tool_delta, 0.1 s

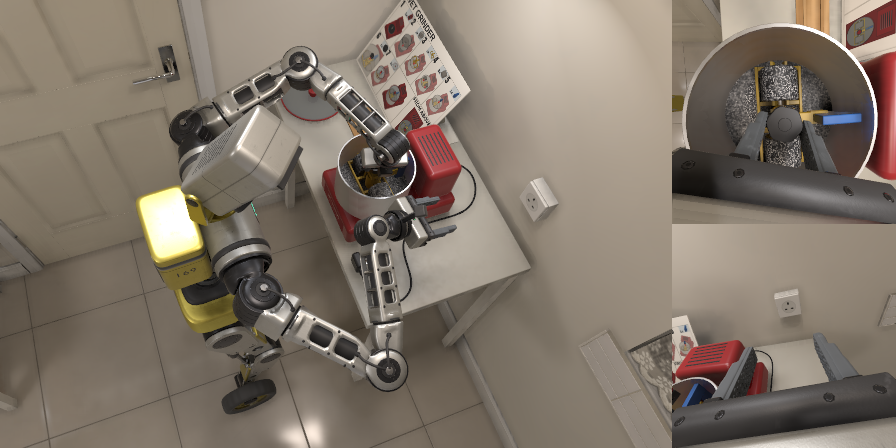R 336 1159 631, 85 34 40, 42 0 -91, 70. L 205 1275 834, -4 94 34, 99 0 12, 41. Base. Camera 1491, 7 89 46, 100 -7 0

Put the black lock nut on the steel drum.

R500500500 L498500506500500500490 B500500500
